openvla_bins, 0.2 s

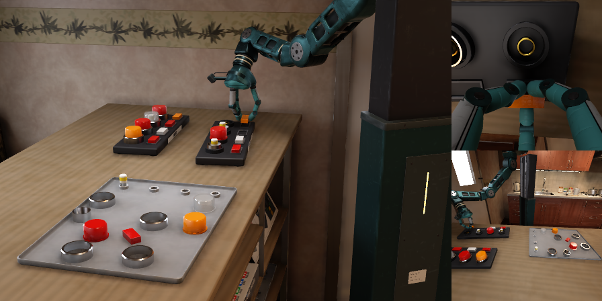R 49 -113 1951, 3 95 32, 60 -27 75, 17, tips 0 -9 153, 8 5 152, -27 16 155. Base. Camera 1405, -1 -95 -31

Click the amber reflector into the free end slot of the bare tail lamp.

128 133 129 127 127 126 23 128 128 128 128 128 128 128 128 128 128 128 128
